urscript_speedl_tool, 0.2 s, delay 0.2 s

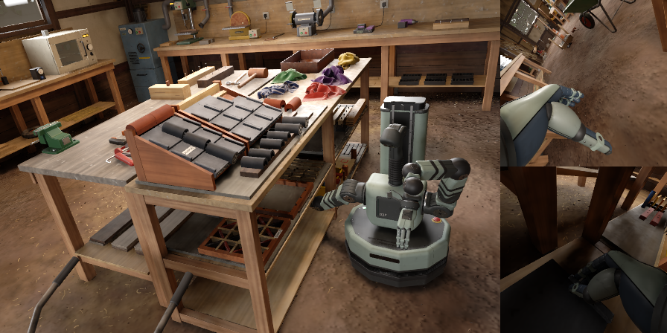R -97 1377 2148, -52 85 -8, 15 18 97, 6, tips 14 25 104, 18 45 106, 2 43 104, -10 41 102. L 450 966 1178, 0 100 0, 50 0 87, 81, tips 13 10 103, 18 -89 104, 3 -89 105, -11 -90 102. Base. Camera 1516, -6 44 89, 99 14 0

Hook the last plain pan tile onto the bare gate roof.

speedl(in_tool([0.000, 0.000, 0.000, 0.00, 0.00, 0.00]), a=5) # right
rq_move(255) # right
set_thumb([0.000, 0.000, 0.000]) # right
set_index([0.000, 0.000, 0.000]) # right
set_middle([0.002, 0.005, 0.004]) # right
set_ring([0.000, 0.000, 0.000]) # right
speedl(in_tool([0.000, 0.000, 0.000, 0.00, 0.00, 0.00]), a=5) # left
rq_move(0) # left
set_thumb([0.000, 0.000, 0.000]) # left
set_index([0.000, 0.000, 0.000]) # left
set_middle([0.000, 0.000, 0.000]) # left
set_ring([0.000, 0.000, 0.000]) # left
set_base([0.223, 0.104, -0.22])
